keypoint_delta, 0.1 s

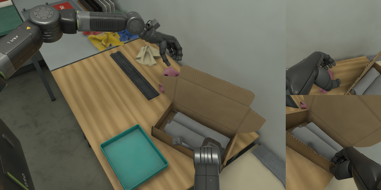R 227 779 365, 1 100 1, 54 -2 84, 0, tips 16 43 122, 22 55 124, 3 55 124, -12 56 121, -28 55 109. L 127 591 702, 35 82 -45, -79 0 -61, 43, tips 15 -18 124, 21 -76 126, 4 -76 126, -13 -76 122, -28 -78 109. Base. Camera 841, 0 76 65, 100 0 0

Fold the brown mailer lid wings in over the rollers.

R495500501500501500500501499t503525487i498488494m501494497r501497499l501498499 L500500500504500503497500497t500500500i500500500m500500500r500500500l500500500 B500500500
